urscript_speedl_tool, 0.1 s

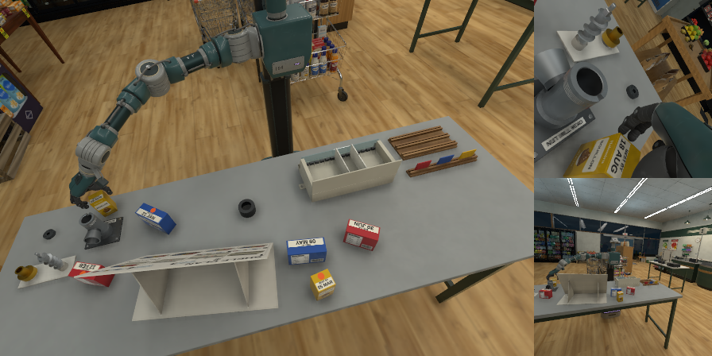R -693 700 519, -12 98 17, -84 0 -55, 71, tips 15 4 124, 24 90 125, 6 90 126, -10 40 66, -21 39 60. Base. Camera 1603, -9 78 62, 99 11 0

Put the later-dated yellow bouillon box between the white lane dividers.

speedl(in_tool([0.000, 0.000, 0.000, 0.00, 0.00, 0.00]), a=5)
rq_move(82)
set_thumb([-0.001, 0.049, 0.000])
set_index([0.000, -0.052, 0.000])
set_middle([0.000, -0.052, 0.000])
set_ring([0.000, 0.000, 0.000])
set_little([0.000, 0.000, 0.000])
set_base([0.000, 0.000, 0.00])
